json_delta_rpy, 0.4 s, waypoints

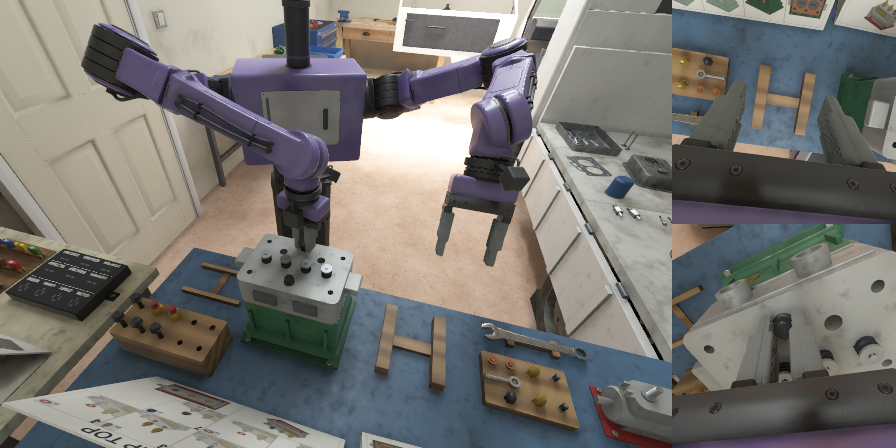R 444 -22 234, 0 0 -100, 60 80 0, 16. L 607 234 339, 42 -19 -89, -41 -91 0, 68. Base. Camera 928 -45 701, -75 14 -65, 15 99 3

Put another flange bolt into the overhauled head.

{"right": {"position": {"x": 0.1, "y": 0.0, "z": -2.0}, "rotation": {"roll": 0.0, "pitch": 0.0, "yaw": -52.6}, "grip": 0.00}, "left": {"position": {"x": 0.7, "y": 0.1, "z": -0.4}}}
